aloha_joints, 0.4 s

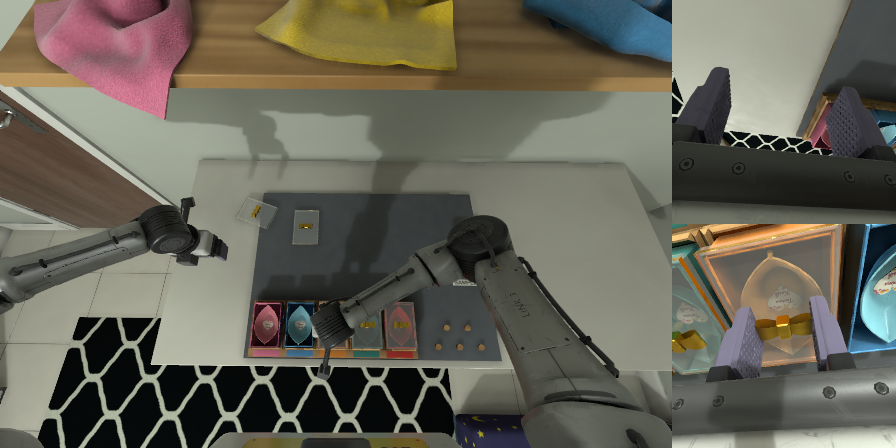R joints 58 10 -121 114 45 -75 -60, 219 8 70, 1 0 -100, 1 100 0, 41. L joints 63 66 -96 116 65 -69 55, 392 335 167, 0 0 -100, -1 -100 0, 81. Torso joints 500. Base. Head 0 69. Camera 216 0 823, 36 0 -93, 0 -100 0
[1.099, 1.150, -1.670, 2.023, 1.141, -1.196, 0.959, 0.86, 1.020, 0.174, -2.109, 1.993, 0.783, -1.312, -1.049, 0.44, 0.500, 0.000, 0.000, 0.000, 0.001, 1.199]

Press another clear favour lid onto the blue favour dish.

[1.099, 1.150, -1.670, 2.023, 1.141, -1.196, 0.959, 0.86, 1.022, 0.174, -2.107, 1.998, 0.786, -1.315, -1.047, 0.57, 0.500, 0.000, 0.000, 0.000, 0.003, 1.199]
